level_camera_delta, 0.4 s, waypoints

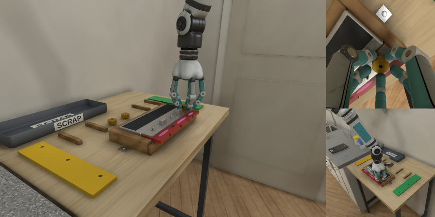R 82 195 629, 0 100 0, 75 0 -66, 34, tips 0 -24 147, 24 -8 147, 15 20 147, -15 20 147, -24 -8 147. Base. Camera 258, 1 32 95, 100 -3 0

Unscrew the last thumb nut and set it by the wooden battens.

R499501501500498500476t500514494i481506491m489485491r512484491l518506491 B499500500
